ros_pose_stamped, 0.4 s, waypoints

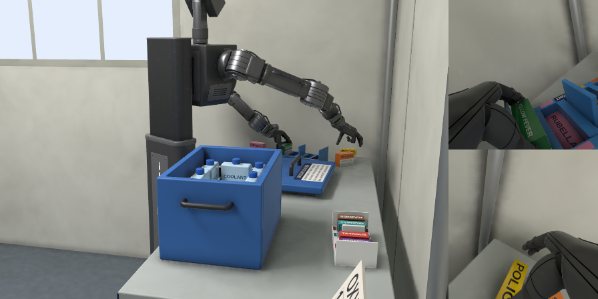R 668 -317 84, 29 19 -94, 56 -83 0, 81, tips 12 -11 103, 20 89 104, 6 89 105, -9 34 55, -18 33 50. L 513 -71 50, 31 -31 -90, -94 -24 -24, 75, tips 13 5 105, 21 -84 106, 5 -80 106, -9 -36 47, -18 -35 43. Base. Camera -1266 -1551 580, 66 71 -23, 73 -68 0
right_pose: {position: {x: 0.6676, y: -0.3166, z: 0.0840}, orientation: {x: -0.941, y: -0.290, z: -0.167, w: 0.051}}
right_gripper: {position: 0.0806}
right_thumb: {thumb_x: 0.0124, thumb_y: -0.0106, thumb_z: 0.1032}
right_index: {index_x: 0.0203, index_y: 0.0888, index_z: 0.1042}
right_middle: {middle_x: 0.0056, middle_y: 0.0895, middle_z: 0.1052}
right_ring: {ring_x: -0.0086, ring_y: 0.0341, ring_z: 0.0550}
right_little: {little_x: -0.0176, little_y: 0.0328, little_z: 0.0499}
left_pose: {position: {x: 0.5130, y: -0.0711, z: 0.0499}, orientation: {x: 0.754, y: -0.618, z: 0.223, w: 0.023}}
left_gripper: {position: 0.0748}
left_thumb: {thumb_x: 0.0132, thumb_y: 0.0055, thumb_z: 0.1046}
left_index: {index_x: 0.0206, index_y: -0.0837, index_z: 0.1057}
left_middle: {middle_x: 0.0054, middle_y: -0.0801, middle_z: 0.1062}
left_ring: {ring_x: -0.0087, ring_y: -0.0360, ring_z: 0.0470}
left_little: {little_x: -0.0184, little_y: -0.0354, little_z: 0.0426}
base: {forward: 0.0000, left: 0.0000, turn_left: 0.000}

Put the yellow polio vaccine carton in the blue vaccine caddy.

right_pose: {position: {x: 0.6675, y: -0.3167, z: 0.0476}, orientation: {x: -0.941, y: -0.290, z: -0.167, w: 0.051}}
right_gripper: {position: 0.0740}
right_thumb: {thumb_x: 0.0124, thumb_y: -0.0044, thumb_z: 0.1048}
right_index: {index_x: 0.0198, index_y: 0.0810, index_z: 0.1057}
right_middle: {middle_x: 0.0056, middle_y: 0.0844, middle_z: 0.1057}
right_ring: {ring_x: -0.0086, ring_y: 0.0341, ring_z: 0.0541}
right_little: {little_x: -0.0176, little_y: 0.0328, little_z: 0.0496}
left_pose: {position: {x: 0.5126, y: -0.0714, z: 0.0859}, orientation: {x: 0.750, y: -0.623, z: 0.222, w: 0.028}}
left_gripper: {position: 0.0753}
left_thumb: {thumb_x: 0.0121, thumb_y: 0.0065, thumb_z: 0.1046}
left_index: {index_x: 0.0206, index_y: -0.0851, index_z: 0.1058}
left_middle: {middle_x: 0.0054, middle_y: -0.0827, middle_z: 0.1062}
left_ring: {ring_x: -0.0090, ring_y: -0.0354, ring_z: 0.0468}
left_little: {little_x: -0.0181, little_y: -0.0355, little_z: 0.0425}
base: {forward: -0.0001, left: 0.0000, turn_left: 0.000}
